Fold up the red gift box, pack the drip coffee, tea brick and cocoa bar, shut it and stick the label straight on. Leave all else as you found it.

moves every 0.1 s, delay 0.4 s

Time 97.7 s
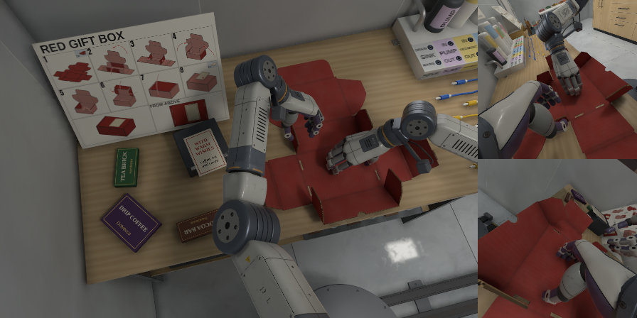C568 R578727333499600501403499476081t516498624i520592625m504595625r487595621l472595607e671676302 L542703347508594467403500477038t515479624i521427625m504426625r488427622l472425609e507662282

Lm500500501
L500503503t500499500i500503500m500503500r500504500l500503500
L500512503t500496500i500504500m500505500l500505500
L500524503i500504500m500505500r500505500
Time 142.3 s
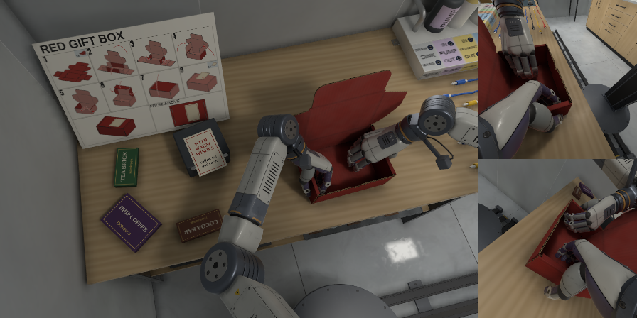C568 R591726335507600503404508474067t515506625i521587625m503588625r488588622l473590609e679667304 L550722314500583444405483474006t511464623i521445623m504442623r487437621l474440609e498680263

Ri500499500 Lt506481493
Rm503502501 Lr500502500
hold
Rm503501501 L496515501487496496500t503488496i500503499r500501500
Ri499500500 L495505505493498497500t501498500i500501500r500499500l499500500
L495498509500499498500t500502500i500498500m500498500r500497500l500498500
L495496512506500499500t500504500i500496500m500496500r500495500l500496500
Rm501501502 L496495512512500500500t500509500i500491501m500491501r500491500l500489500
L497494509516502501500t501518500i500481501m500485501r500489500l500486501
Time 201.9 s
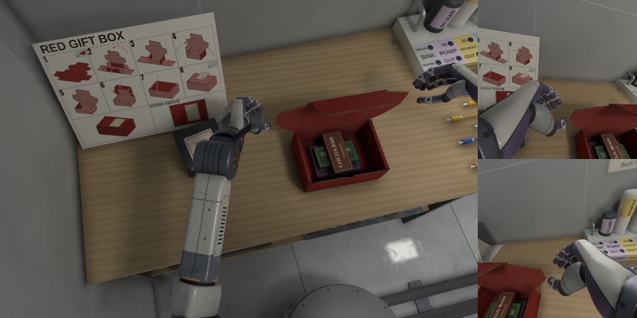C568 R609685365429570504506500600025t515526624i521566626m504567626r487568621l473571609e706643289 L519685349565570530542500409026t515473624i521432625m504434625r487432622l473429609e486672232

Rt500505500i500494500m500494500r500496500l500494500 Lt500496500i500504500r500505500l500505500
R499500500t500506500i500494500m500494500r500495500l500494500 Lt500496500i500504500m500504500r500505500l500506500
Rt500506499i500493499m500494499r500495500l500494500 Lt500496500i500504500m500505500r500505500l500506500
Rt500506499m500495499r500495500l500494500 Lt500496500i500504500m500505500r500505500l500506500
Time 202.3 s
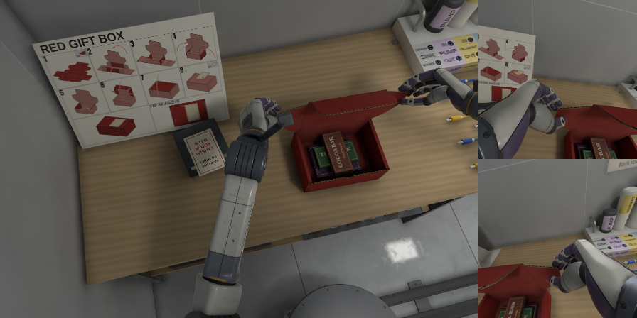C568 R601685363429570511516500599014t515531625i521560626m504560626r487564621l473565609e701650289 L527685350562570536550500413017t515469624i521436625m504439625r487438622l473435609e492676233

R500500499500501500500t501507497m500497498r500489500l500491500 L500500499500499500500t499496500i500504500m500505500r500506500l500506500
R500500497500507500500t502518493i499492497m500495497 L501500497500493500500t499500500i500504500m501500500r500502500
R499501494500514500500t504528487i498487494m500492496r501496498 L503500494500486500500i500505500r500500499
R499500492500519500500t504531485i498486493m500492496r501494497 L504500493500481500500i500505500m500499499
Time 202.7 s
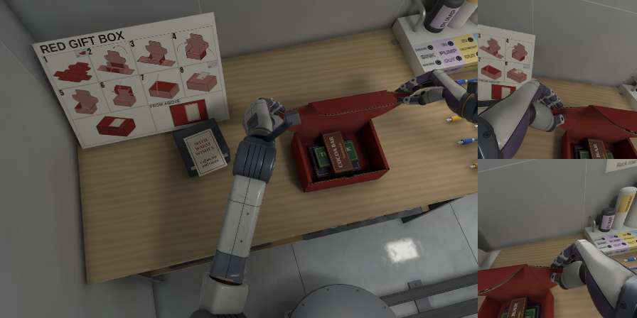C568 R600685363429570512517500599002t515536625i521552626m504555626r487558621l473558610e701650289 L528686350562570537551500414007t516465624i521441625m504444625r487444622l473442610e492677233

R499500492500520500500i499486493r502493497 L504500493500480500500t500498499m500501499r500501500l500502500
R499500493500520500500t504530486r501494498e482520498 L504500493500480500500t501487496i500504498m500505498r500501500
R499501493500520501500r502493497e480519499 L504500493500480500500t503476491i499509495m500508497r501503499
R499501490500519501500 L506500491500482500500t504469486i499513493m500510496r501506498
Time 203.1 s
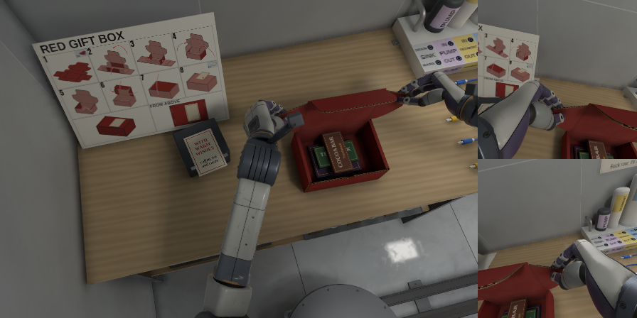C568 R600685362431570520527500596000t515538624i520550625m504553625r487555622l473550610e699655288 L528686349557570543560500420004t515464625i521446625m505444626r487446622l473447610e498681231

R498501487500517500500 L508500490500484500500m500510495r501506497
R497501486500515500500 L509500488500486500500m501511495r501507497l500501500
R495501486500513500500 L510500489500487500500r501508496e524507496
R491501485500510501500 L514500489500490500500e513504498
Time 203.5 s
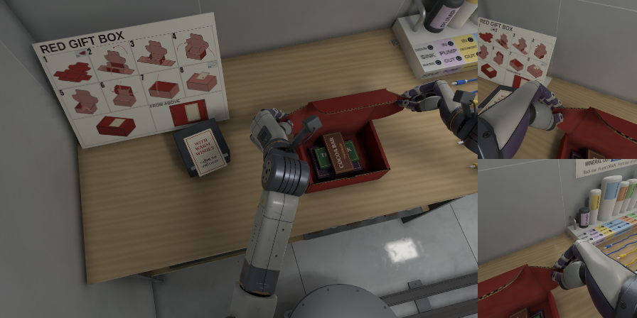C568 R600685360438570536550499587000t513538624i517550624m503553625r487556623l473550610e692662287 L529685347545570556578500437000t514461624i520449624m504444626r487445622l473448610e510687229

R487500484499506500500 L518499490500494499500r501507497e503501500
R484500483499504500500 L521500491500496499500e502501500
R483500484500503500500t505528487i502483492r500496498 L522499492500497499500e503500502
R481501486500505501500 L523500495500495499500i499515493r501502500e512501504
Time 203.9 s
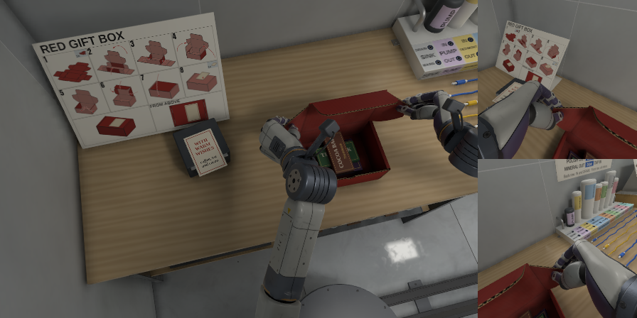C568 R599685355446570547565499576000t514538624i517550624m503553625r487555622l473550610e685668286 L532685343534570563588501452000t514460624i520449624m504445626r487445622l473449610e518690228

R480501489500507501500t502526487i501481491m501495498 L523500498500493500500e519503507
R480500493i498483493m501497499 L521500501t502474487i500517492m500505497
R482501495501502500500 L518502502500498500500
R488504492505499501500t497527487i496484493 L514505497504501500500
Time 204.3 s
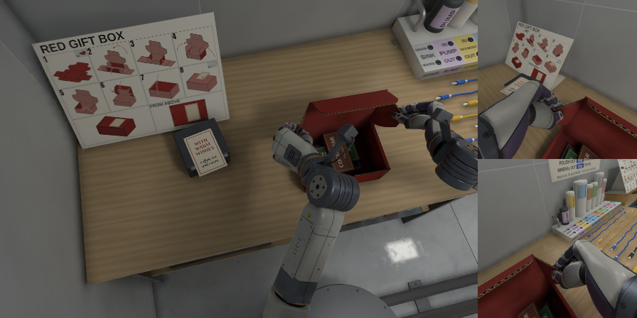C568 R595685350449570551570499572000t517540624i520553626m503551624r488549620l473550610e678672286 L538685339530570565591500458000t516459624i520446625m504448624r488451619l473449610e520690228

R492509486509498502500 L511510490509502500500t500474487i503517493r500501500
R496512481512497503500t494526487i496481492m500498499e510506486 L510514484512502501500
R498515481512497503500i500478490m500495498e512506485 L509516484513502501500t498475488i503518493
R499518482512497503500e512506485 L509518485513503502500
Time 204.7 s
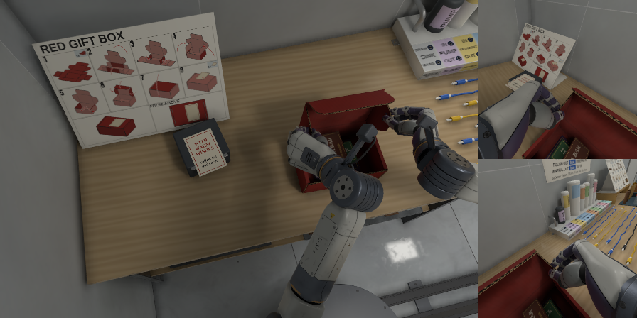C568 R590685348453569555575499566000t521540624i525555626m504550624r488549620l473550610e671675286 L544685339524569568594502465000t517459624i516444625m504447624r488451620l473449610e526691229

R499520484512497503500e510507484 L508519487512503502500
R498520485512497503500t496525488i499479491e507506485 L508521488511503501500
R497521486512497502500 L507523489512503501500t497475488r500501500
R497523487511497502500 L507524490512503501500
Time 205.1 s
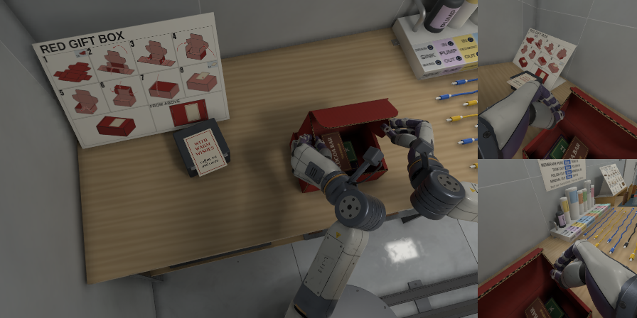C568 R590688342452558565576490565000t517541624i519556627m504552625r488549620l473550610e674677280 L545688334521559578594510467000t517459623i517444625m504447624r488452620l473449610e524693216

R498524489511497502500t495524488i502474487 L507524491512503502500
R499524491511497502500 L507524493511503502500e497498487
R498524493511497502500i502477490m501494497 L506525495510503502500t497475488i503519492m501506498r500501500
R498517496507497502500t493524489i499479491m501496498 L504519497506503501500
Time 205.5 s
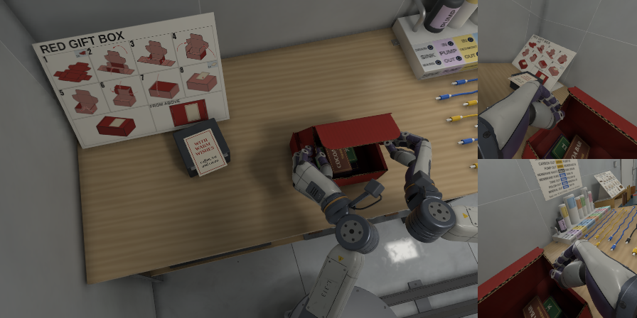C568 R591694337450545574576482562000t517541623i516556626m503552625r488549620l473550610e676680274 L546694329520545587593518469000t517459623i517444625m504447624r488452620l473449610e524693205

R498510498 L502511499t495475488m501505498
R499504499t490524488i496479491 L502502500500504500500t489475487i495517493m500502499
R499502499t488524488i495480492m500498499 L503501500
hold
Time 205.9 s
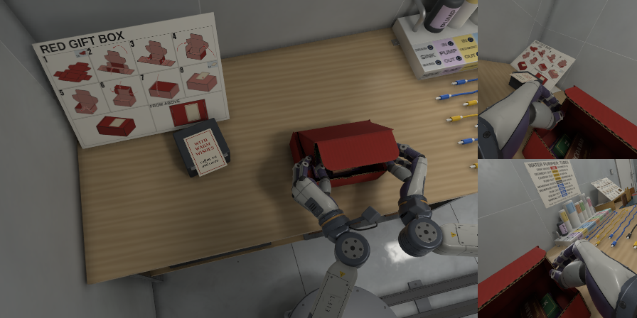C568 R592701334449532580577474559000t520540624i522556627m504551625r488549620l473550610e676682270 L546701325518532593593526473000t520459624i523442626m504449624r488453620l473449610e524692201

R497501500t487526487i492482493m499500500 L502502501t490476488i496518493r500501500
Li497520492m501505498
Ri494481492m500499500 Li497521491
Rt491524488i498476489m501497498 Li497519493r500499500
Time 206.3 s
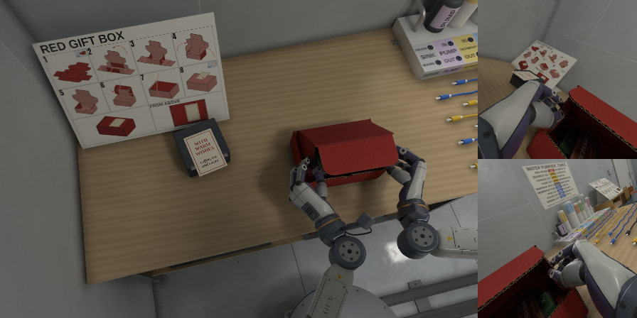C568 R593702334449531580577475559000t522539624i527556627m505549624r488549620l473550610e677682270 L546702325519531593593526473000t519458623i523442626m504448624r488454620l473449610e523692201

Rt490519491i498480492m501497499 Lt490481490i496515494m500503498
Rt491516493i497483493m501500500r500501501 Lt490484492i497513495m500502499
Rt496508497i502492497m500499500 Lt493487494
Rt504501500i506500500r500499500 Lt494488495m500502499r500499500
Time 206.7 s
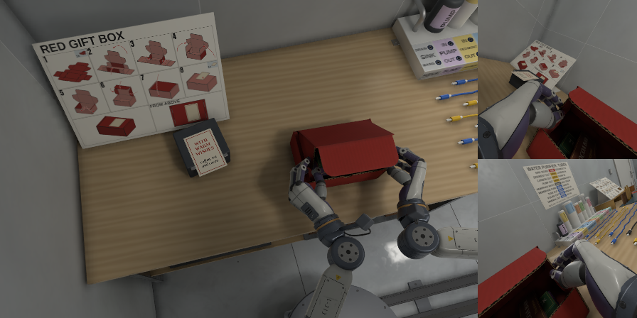C568 R593702334448530580577475559000t518540624i523556627m504551625r488549620l473550610e677682270 L545702325519531593593526472000t518459624i524443626m505448625r488455620l473449610e522692200

Rt503498500i503502500m499501499r500502499l500502500 Lt495490496i501511496m500501500
Rt501496500i501504500m500504500r500504499l500505500
Rt498490500i500513500m500512500r500511500l500513500 Lt495491496i500510497r500499501
R499500501500499499500t497486500i500513499m500512500r500515502l500516500 Li499509497m500499500
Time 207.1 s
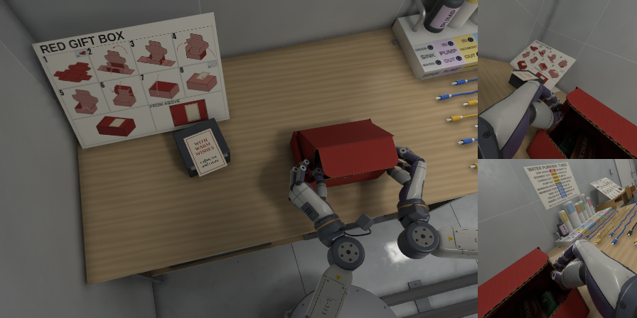C568 R592702334448530580576474559000t516539624i520557627m504552626r488550621l473550610e677681270 L546702325520531593592526472000t515460624i520443626m504447625r488453620l473449610e522692200

Rt498491500i499512498m500511500r500513502l500512500
Rt498496500i499502498r500508501l500507500 Lt495492497m500502499
Ri499497499r500504500l500505500
Ri500496500
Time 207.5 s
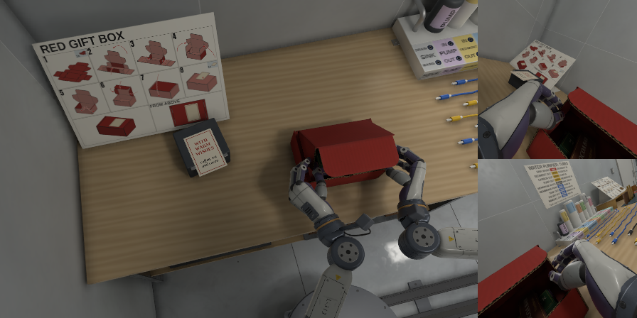C568 R592702333447531579575474560014t518533624i522565627m504559625r488556620l473558610e678681270 L546702325520531593592526471000t516461624i521443626m504448625r488452621l473449610e522692200

Ri500497501
hold
hold
hold
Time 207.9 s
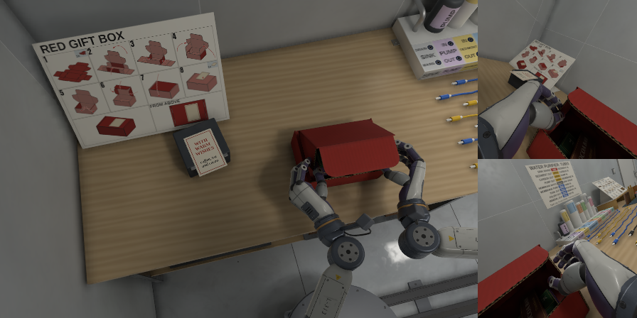C568 R592702334447531579575474561027t515526624i521569625m504567625r488567621l473569610e678681270 L546702325520531593592526471000t516461624i521444626m504448624r488452621l473449610e522692201

R503499496
R507496489e508498498
R514491482e517495496
R521484478499499498500
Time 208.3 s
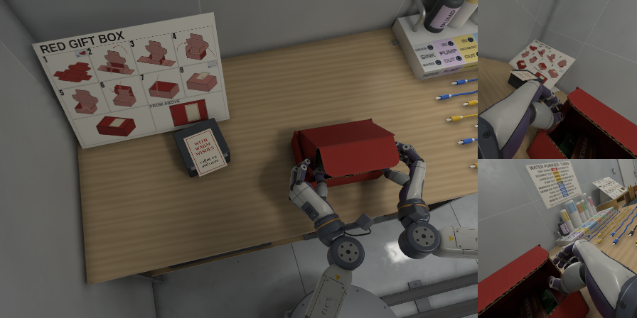C568 R592702334447531579575474561026t515526624i521567626m504567625r488568621l473570610e678681270 L546702325520531593592526471000t516461624i521444626m504448624r488452621l473449610e522692201

R525479490497497494500
R522476512494493489500
R517475535493490485500
R512475545492489483500e527462531
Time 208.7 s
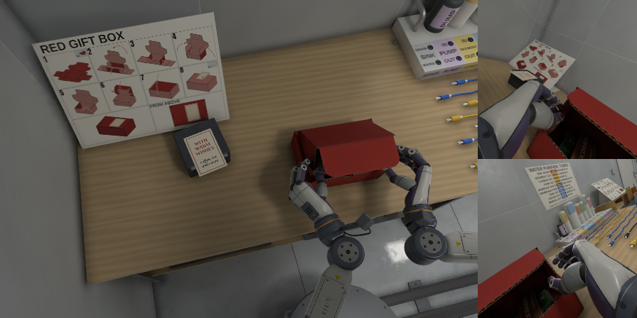C568 R596699328447532579575474561026t515526624i521567626m504567625r488568621l473570610e683680269 L546702325521531593592526471000t516461624i521444626m504448624r488452621l473449610e522692200

R507474545491489482500t500489500i500512500m500512500r500512500l500511500e519463533
R499474539491489482500t500488500i500513500m500513500l500512500e510467532
R488475530491489483500t500489500r500511500e499475531
R479475522491489483500r500504500e488480532
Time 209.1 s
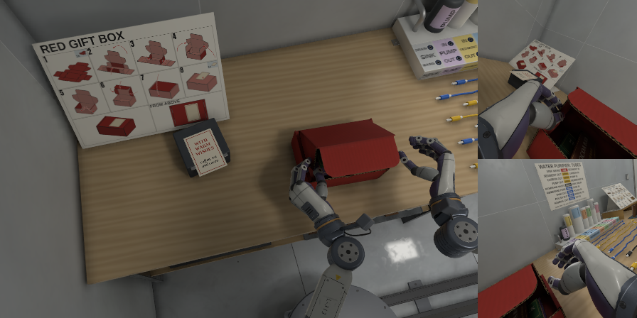C568 R603691336446548570563467571026t515526624i521567626m504567625r488568621l473570610e694669275 L546702325521531593592526471000t516461624i521444626m504448624r488452621l473449610e522692201

R471476515491489483500e479483534
R466476512491489482500
R464478508491489482500
R464482503491489482500
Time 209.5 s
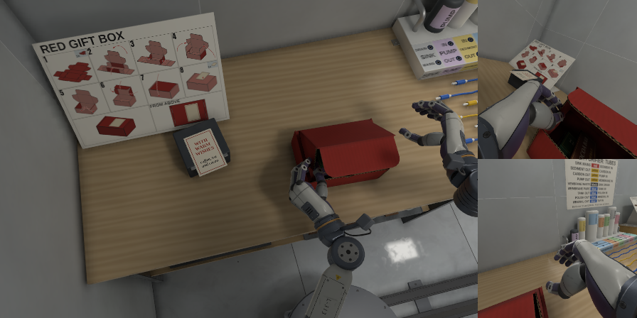C568 R601682348450567555544465582051t515514624i521580626m504580625r488580621l473582610e695659287 L546702325521531593592526471000t516461624i521444626m504448624r488452621l473449610e522692201

R466487495491489482500
R469493489491489482500e465486525
R471499482491489482500e466487521
R472503476491489482500e465490518
